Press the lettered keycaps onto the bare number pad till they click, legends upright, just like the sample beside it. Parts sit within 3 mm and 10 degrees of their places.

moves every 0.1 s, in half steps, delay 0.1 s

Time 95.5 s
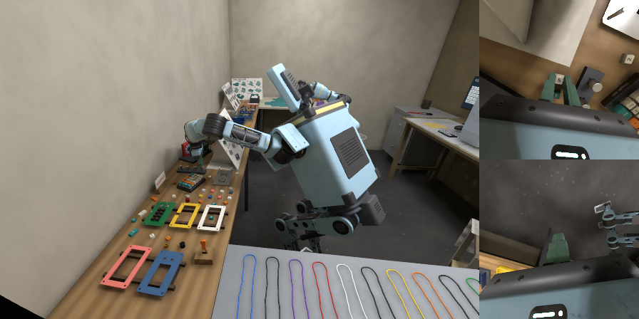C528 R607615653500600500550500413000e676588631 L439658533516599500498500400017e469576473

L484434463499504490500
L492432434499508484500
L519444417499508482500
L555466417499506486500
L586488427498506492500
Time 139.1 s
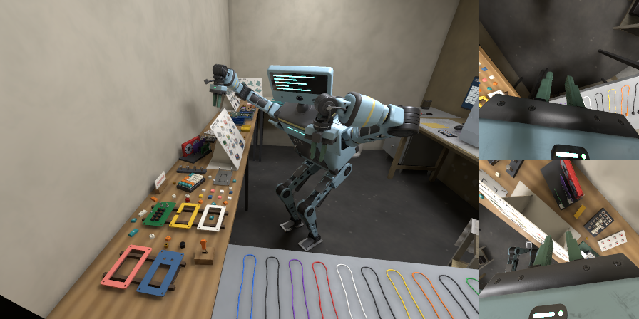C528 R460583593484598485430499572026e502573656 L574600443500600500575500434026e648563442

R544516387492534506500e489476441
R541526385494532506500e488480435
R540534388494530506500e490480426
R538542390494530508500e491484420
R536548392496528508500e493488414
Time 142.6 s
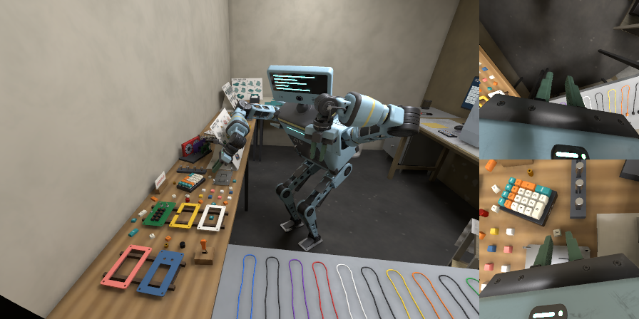C528 R458650505437578495491500600026e500587583 L574600443500600500575500434026e648563442

R496506502
R500502500
R500502498
hold
hold
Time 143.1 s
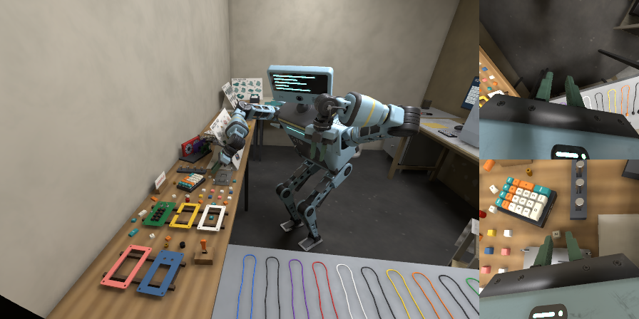C528 R457651506437578494491500600026e500588583 L574600443500600500575500434026e648563442

R494506492500496500500
R489512487500494500500
R489520489500496500500
R494524492500496500500
R492524496
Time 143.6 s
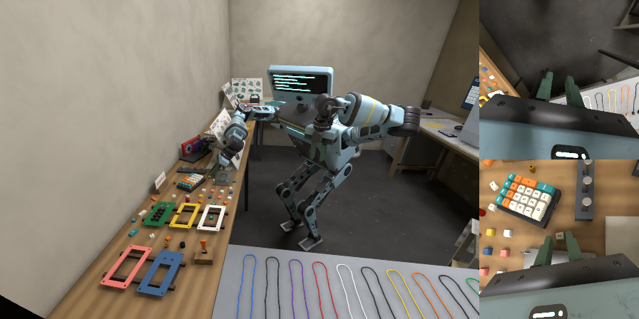C528 R455655503438578492488500599026e500591581 L574600443500600500575500434026e648563442

R488524499
R490518499
R494508498
hold
hold
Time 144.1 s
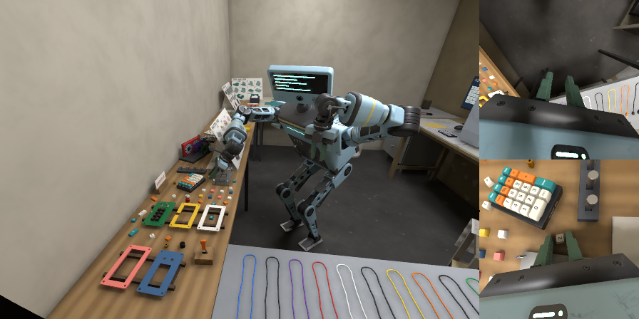C528 R453658503438578491487500599026e500594580 L574600443500600500575500434026e648563443

R498504502500500500474
hold
hold
R498504502
R500502502
R506490502
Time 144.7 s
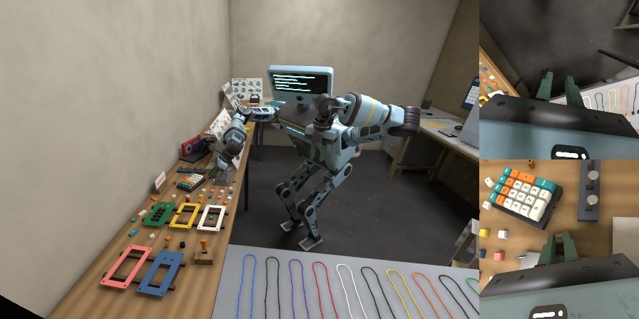C528 R453658503438578491487501599017e500594581 L574600443500600500575500434026e648563442

R514470503
R522444501
R526426500e508448508
R518404499502498500500
R508386496502494498500
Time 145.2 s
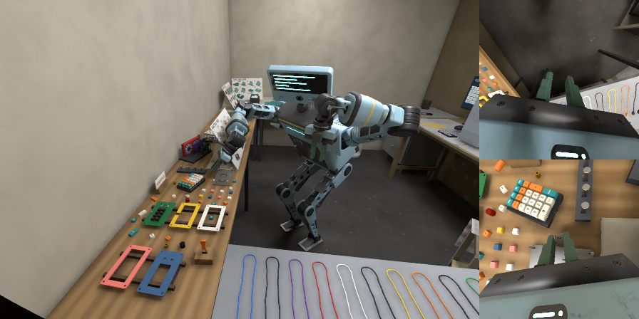C528 R458645503437578491486500599017e500586583 L574600443500600500575500434026e648563443

R492378498500492496500
R478378505500488498500
R467382518500484498500
R460388530500482498500
R453400547502478498500
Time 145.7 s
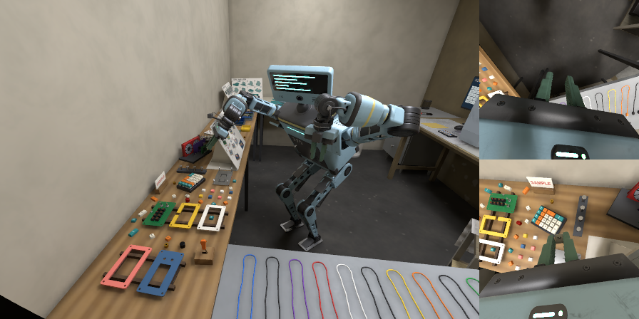C528 R454611506441579485475500597017e502573588 L574600443500600500575500434026e648563442

R450412563502476498500
R450430579500474498500
R455446591500472498500
R460466600500472498500
R466480606500472498500
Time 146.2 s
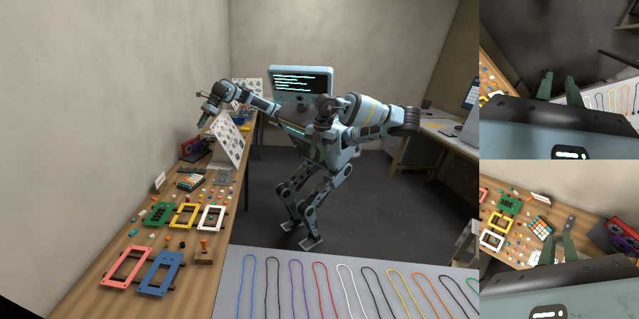C528 R441591526448580471452500588017e498568608 L574600443500600500575500434026e648563442

R470494610500472500500
R476504612500472500500
R481518615502472500500
R485526617500472500500
R489534617500472498500
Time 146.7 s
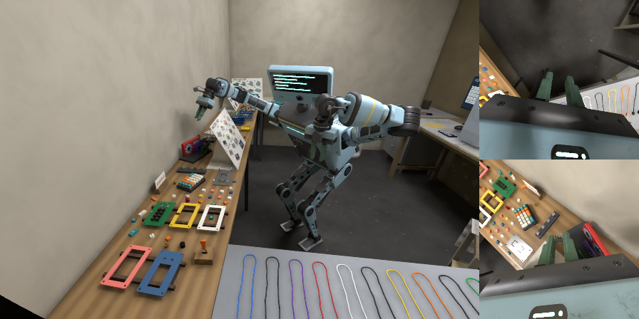C528 R434592557457580458430499572017e495575639 L574600443500600500575500434026e648563442

R493540615500472498500
R496546612500474500500
R498552612500476500500
R500558612500476500500
R504562608498474500500
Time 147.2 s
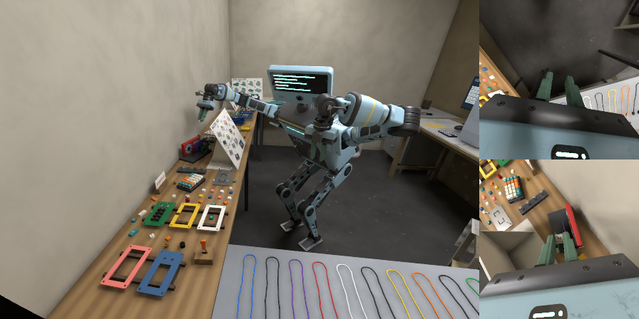C528 R432604589468580448415500552017e501589664 L574600443500600500575500434026e648563442

R508566604498476500500
R510570602500476500500
R512574597500476500500
R516580595498478498500
R517586591498480498500
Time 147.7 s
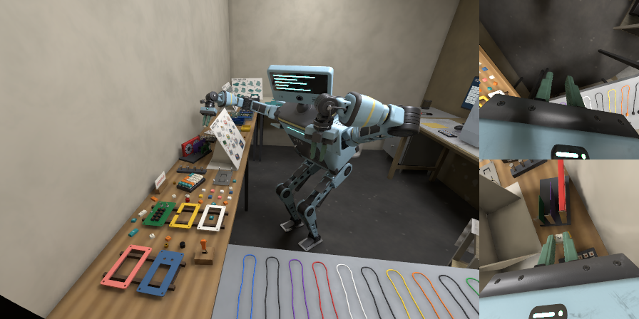C528 R435624618481579441405500531017e512600681 L574600443500600500575500434026e648563442

R519586583498480500500
R516576563500484500500
R510562539500490500500
R505544518
R502528506
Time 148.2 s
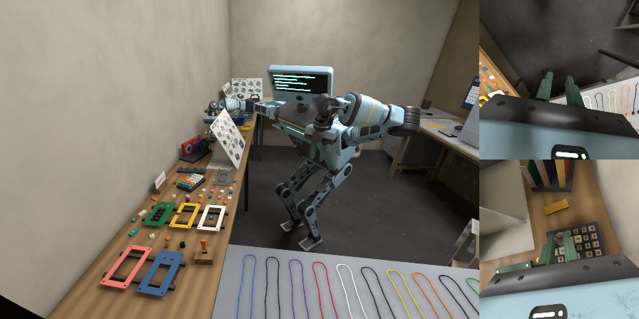C528 R438644635489578438402500518017e519605688 L574600443500600500575500434026e648563442

R500514500
R500506500
R500502500
hold
hold
R500504500500494500500
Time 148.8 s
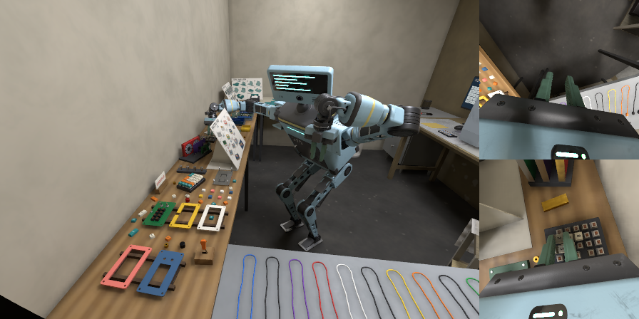C528 R439647635489578438402500518017e519606688 L574600443500600500575500434026e648563442

R502508500500492500500
R502510500500494500500
hold
R500504500
hold
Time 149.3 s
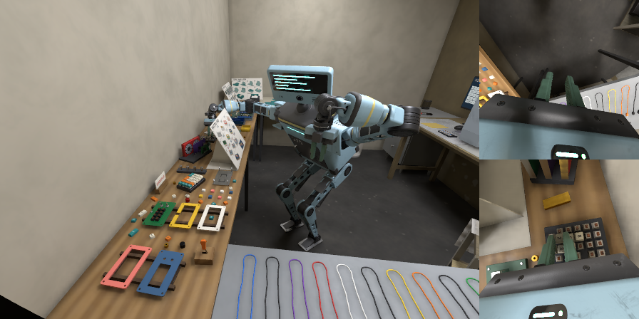C528 R439649635492578438401500513017e519606687 L574600443500600500575500434026e648563442

hold
hold
R500500500500500500510
R500500500500500500505
hold
hold
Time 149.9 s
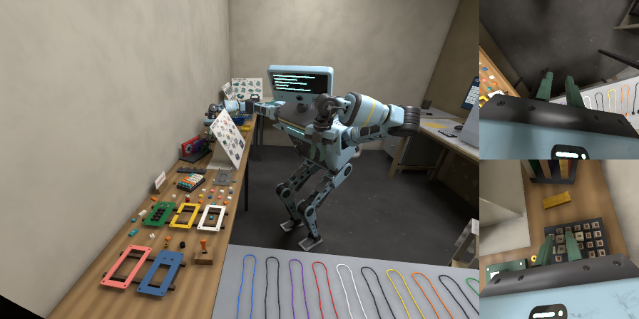C528 R439649635492578438401500513022e518606687 L574600443500600500575500434026e648563442

R500498498
R498492492
R497490490
hold
R500498498
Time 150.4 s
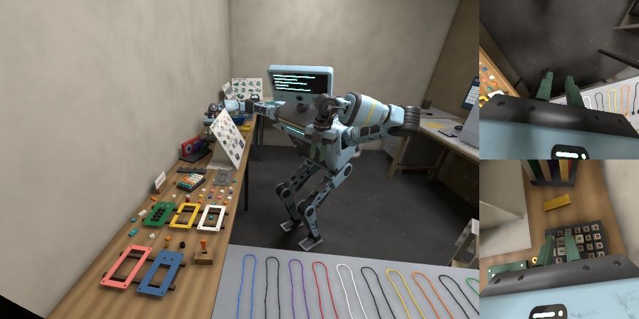C528 R438648634492578438401500513022e518606687 L574600443500600500575500434026e648563442

hold
hold
R500500500500500500478
hold
hold
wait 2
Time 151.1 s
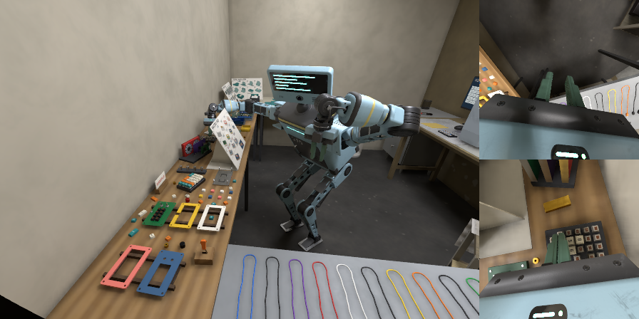C528 R438648634492578438401500513000e518606687 L574600443500600500575500434026e648563442

hold
R500506500
R500518500
R500522500
R500518500
R500512500
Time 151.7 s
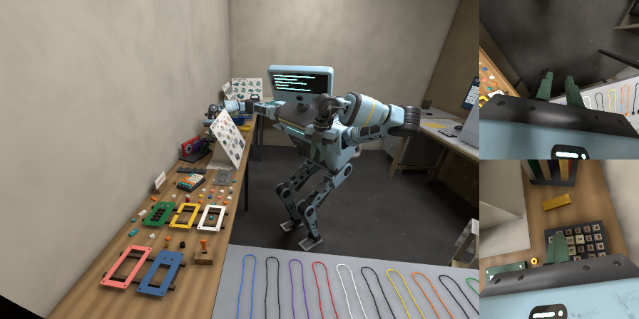C528 R438649634491577437401500513000e518606687 L574600443500600500575500434026e648563442

R500500500
R500494498
R500492498
hold
hold
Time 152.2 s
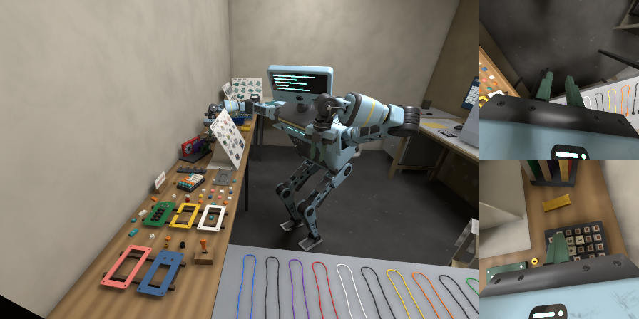C528 R438648633492578438401500513000e518606687 L574600443500600500575500434026e648563442

hold
R500474496500500500526
R499442490
R499412474502496500500
R500392458506494500500
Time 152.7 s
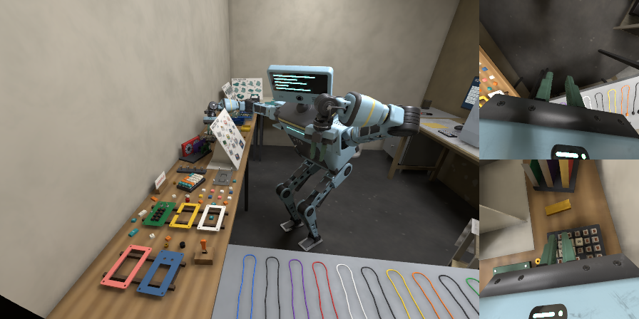C528 R438642633492578438401500513019e517605687 L574600443500600500575500434026e648563442

R503388444508492500500
R504394436508490500500
R508398427508488500500e457458444
R511402419510484499500
R515410413512482499500
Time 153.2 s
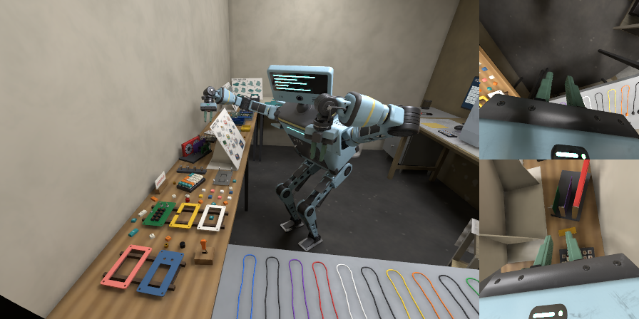C528 R440613617497582442400500505026e507598676 L574600443501600500575500434026e648563442

R521418409514480501500
R525428406514478501500
R528436402514478501500
R532446398516474503500e481444407
R536456400516472505500
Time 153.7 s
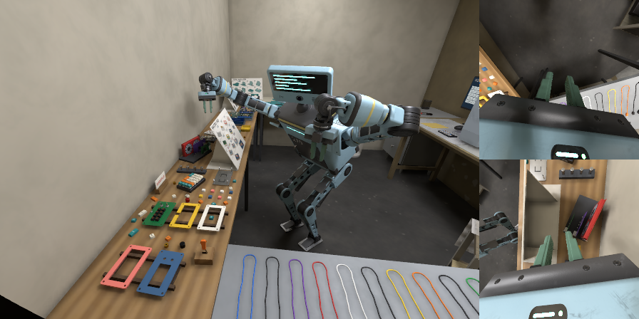C528 R446591591507589454401500485026e497583653 L574600443500600500575500434026e648563443

R540468398516472505500
R540480400516470505500
R544492399518468507500
R546502401519468509500
R546510401517466509500
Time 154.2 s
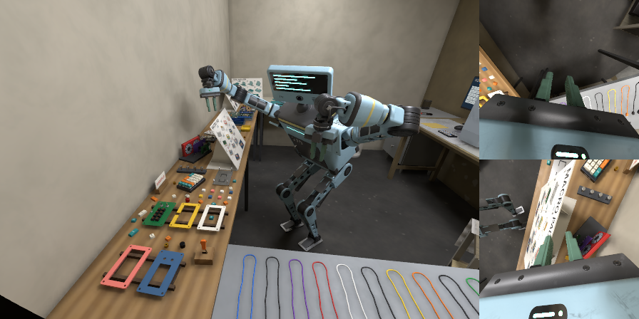C528 R456583566513595470408500460026e495572626 L574600443501600500575500434026e648563442

R547520405515466511500
R547532407515466513500
R549540409515464513500
R549548411515464513500e520500427
R547556413513466515500
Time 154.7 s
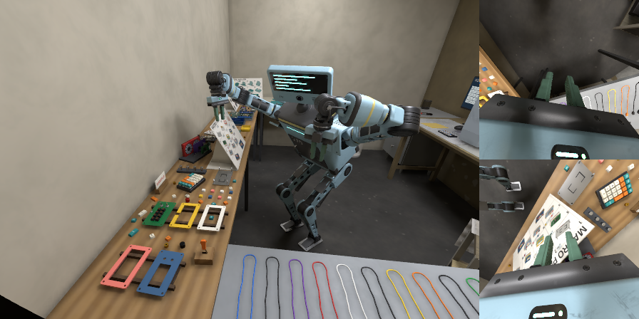C528 R471590537508599492428500430026e498571603 L574600443501600500575500434026e648563442

R543564415511466515500
R541574417511466515500
R542582421509466516500
R540590424507466518500
R532596428505468518500
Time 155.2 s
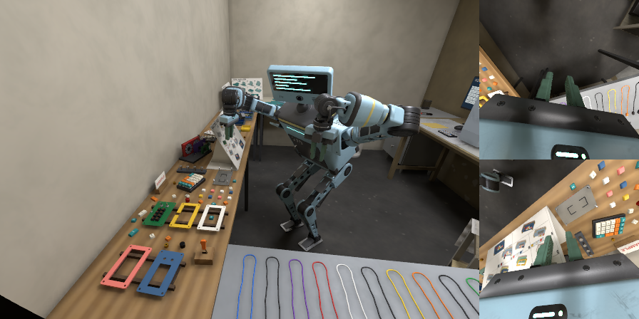C528 R483609514493600504455500411026e503575584 L574600443500600500575500434026e648563442

R528600432505470516500
R521606441505472514500
R513610449503476514500
R504598464501482510500
R499576478500488506500
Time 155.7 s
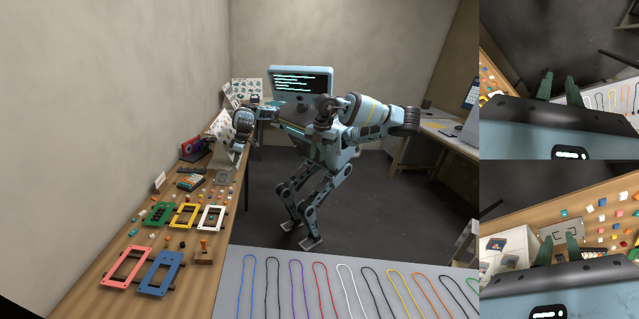C528 R490638496477597505481501402026e508588570 L574600443500600500575500434026e648563442

R497552488
R496534496
R496518498498498500500
R498508500
R500502500500500500500
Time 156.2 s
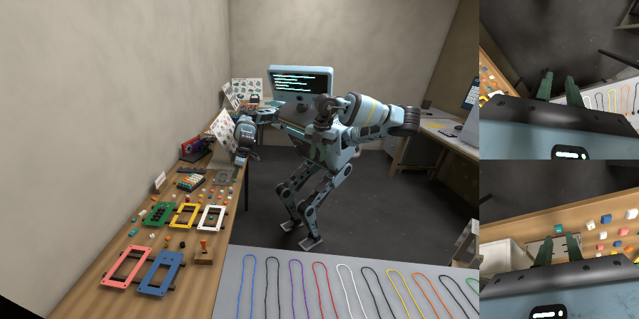C528 R489651493474597503487500401026e509596568 L574600443500600500575500434026e648563442

hold
hold
R500518502
R500536502500498500500
R496538500
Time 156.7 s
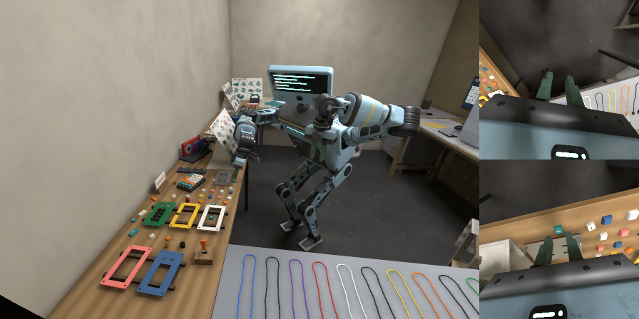C528 R489653493474597503487500401026e509597568 L574600443500600500575500434026e648563442

R496528500
R498518500
R498508500
hold
hold
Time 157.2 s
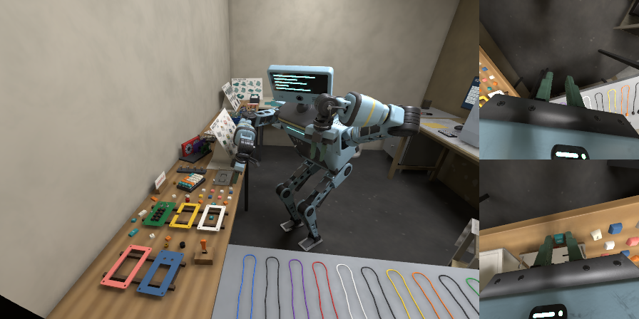C528 R488659493474597503488500401026e508600568 L574600443500600500575500434026e648563442

R498504500500500500474
hold
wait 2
R498500502
R502490502
R504472502
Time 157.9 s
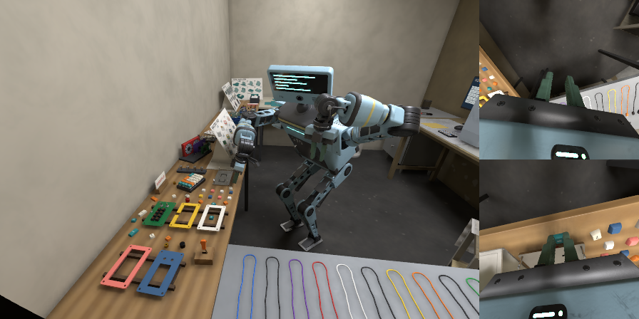C528 R488659493474597503488500401017e508600568 L574600443500600500575500434026e648563442

R504442500
R500418500
R498414502
R494414506
R489402517
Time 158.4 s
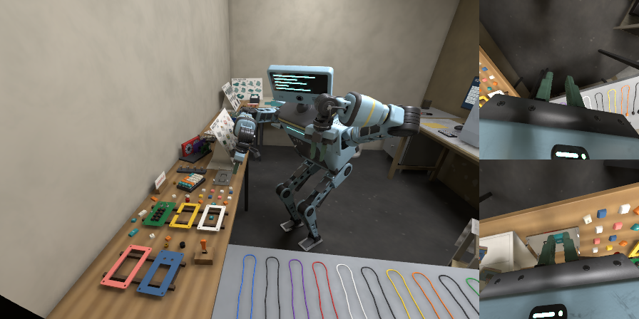C528 R489643493474597503488500401017e509592569 L574600443500600500575500434026e648563442

R482388527
R474386540
R469390552
R464398564502502502500
R458408573
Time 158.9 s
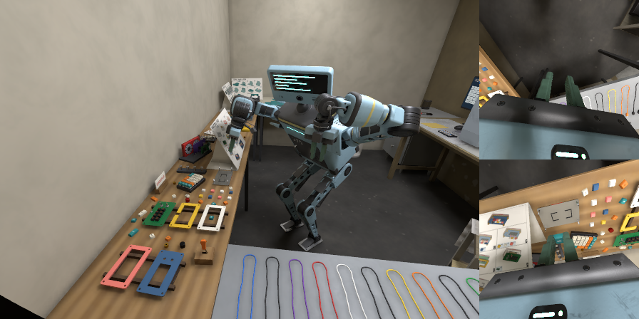C528 R483613502474597503488500401017e509577575 L574600443500600500575500434026e648563442

R455418581
R451428591
R448442597e481468581
R446452601e481476583
R446462607500502500500
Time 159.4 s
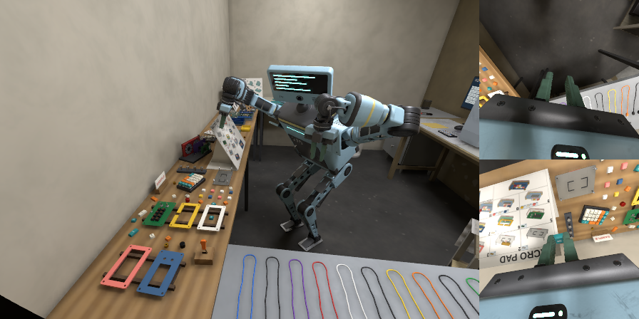C528 R470592526473596503488500401017e504566594 L574600443500600500575500434026e648563442

R444472609
R444482611
R444488613
R446498613
R446506613502502500500
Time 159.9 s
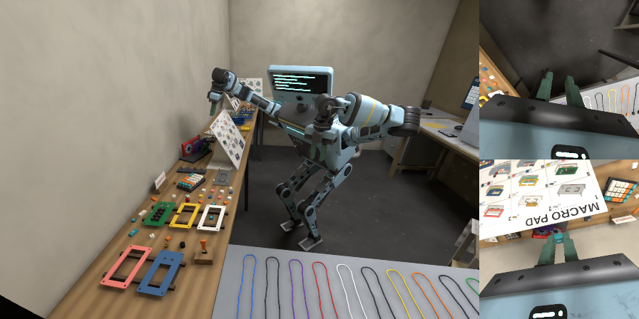C528 R455584556473596503487500401017e498566618 L574600443500600500575500434026e648563442

R446512613
R448518613
R450526613500502500500e502522576
R450532613e506526574
R452536611e506530566
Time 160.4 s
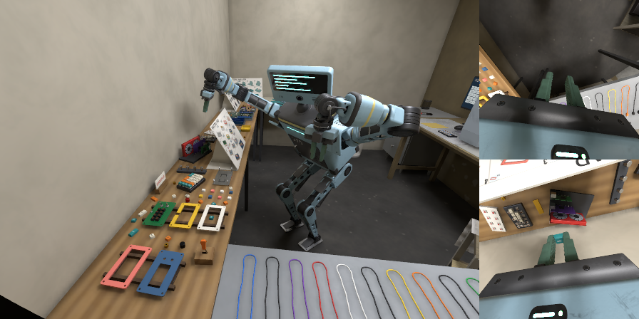C528 R440589588473596504486500401017e497572640 L574600443500600500575500434026e648563442

R454544607500502500500e508534562
R456552605e509536560
R458560603500502500500e509536554
R461572596e511536549
R467582588500502500500e511538545
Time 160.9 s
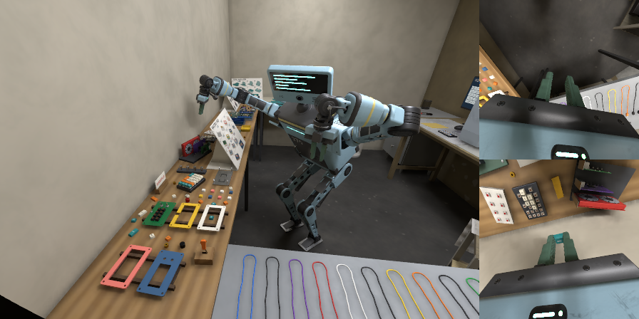C528 R428602617473596504484500401017e499581657 L574600443500600500575500434026e648563442

R472594576e511548543
R478604563500502500500e512546539
R487614547
R492616529
R495598514500500500500
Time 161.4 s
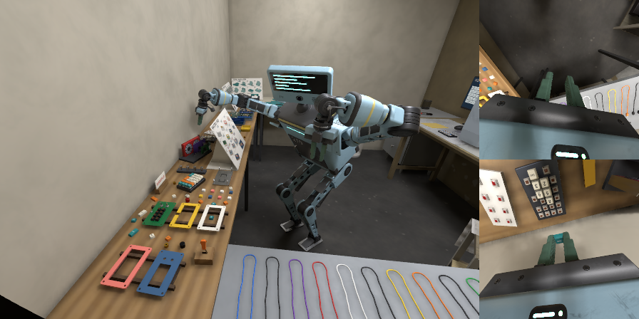C528 R421626636474596504483500402017e502593668 L574600443500600500575500434026e648563442

R498574506
R502548502
R502528500
R500514500
R500506500
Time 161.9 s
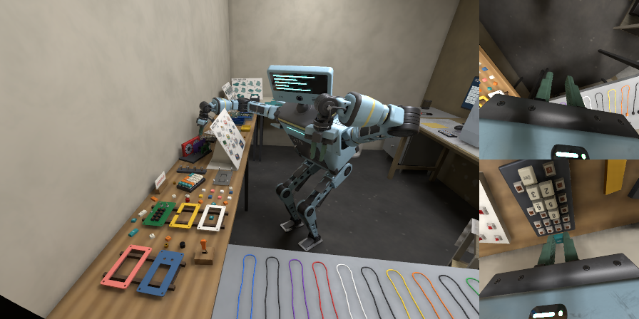C528 R420648639474596505483500402017e503599671 L574600443500600500575500434026e648563442

R500504500
hold
R500500500
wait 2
R502504500500500498500
R504508498
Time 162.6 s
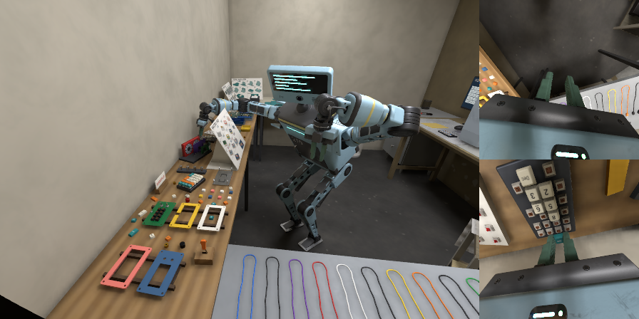C528 R420649639474596504483500402017e503600671 L574600443500600500575500434026e648563442

R502514498
R502516500
R500512502
hold
hold
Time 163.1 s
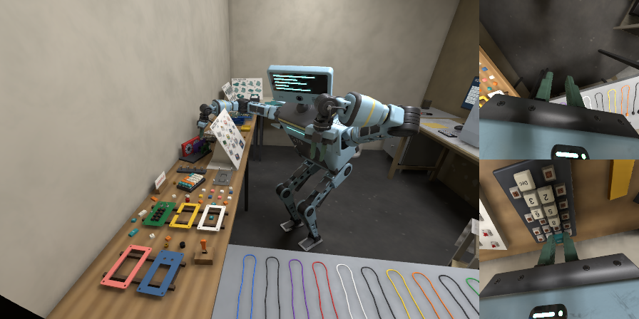C528 R420652639475597504483500402017e503601671 L574600443500600500575500434026e648563442

hold
R500500500500500500510
R500500500500500500505
hold
hold
R494494500
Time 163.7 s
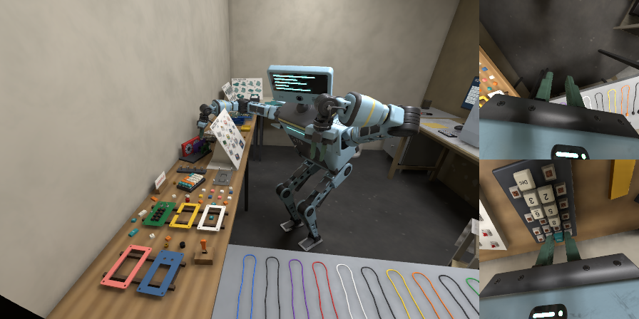C528 R420652639475597504483500402022e503601671 L574600443500600500575500434026e648563442

R486482503
R484478503
hold
hold
hold
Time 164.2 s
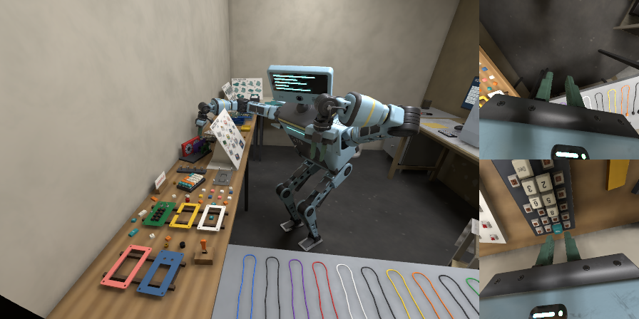C528 R418649639475597504483500402022e502600669 L574600443500600500575500434026e648563442

R500500502500500500478
hold
R500500500
hold
R500506500
